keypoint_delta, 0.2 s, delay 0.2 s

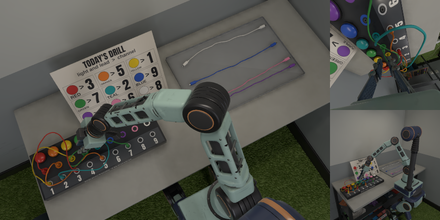R -328 1044 238, -50 86 -12, 25 1 -97, 20. Base. Camera 1178, -1 94 35, 100 1 0

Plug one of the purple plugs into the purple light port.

R499483500501500499501499500
